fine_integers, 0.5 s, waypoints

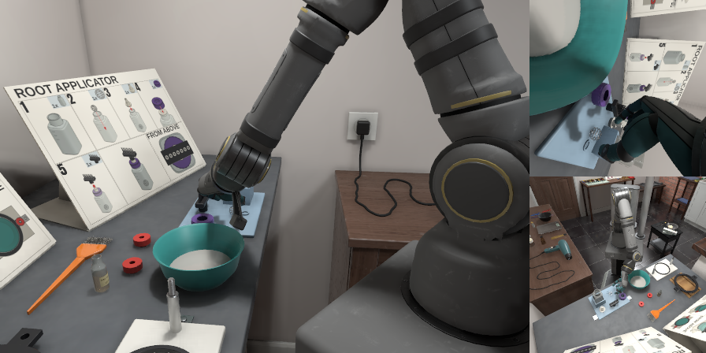R 488 26 56, 27 -70 -67, 93 36 0, 26, tips 13 12 104, 13 65 105, 5 36 62. Base. Camera -40 439 357, 67 -65 -36, -70 -72 0
48782,2595,5586,13441,19632,-6021,2598,1285,1224,10440,1295,6536,10509,532,3629,6209,0,0,0

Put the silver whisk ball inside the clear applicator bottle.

48816,2427,4992,13445,19635,-6003,2589,1286,1281,10447,1269,6649,10528,524,3661,6263,23,5,-8
